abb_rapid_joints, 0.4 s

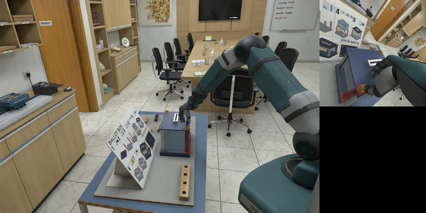R joints 0 45 93 6 0, 699 18 230, -1 0 -100, 100 0 -1, 32, tips 15 23 124, 21 70 125, 4 70 125. Torso joints 817. Base. Camera -196 587 807, 83 -39 -41, -44 -90 -4
MoveAbsJ [-0.2,44.8,93.1,5.8,0.1], vmax, fine, tool0;
g_MoveTo 32.4;
Set_thumb [14.6,22.7,123.7];
Set_index [20.9,70.3,125.2];
Set_middle [4.5,69.8,125.5];
Set_torso [817.1];
Set_base [0.0,0.0,0.0];

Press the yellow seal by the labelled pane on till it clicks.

MoveAbsJ [-0.2,44.4,94.2,4.5,-0.2], vmax, fine, tool0;
g_MoveTo 29.5;
Set_thumb [15.5,25.6,124.6];
Set_index [20.9,70.9,125.5];
Set_middle [4.5,70.2,125.5];
Set_torso [815.7];
Set_base [0.4,0.0,0.0];
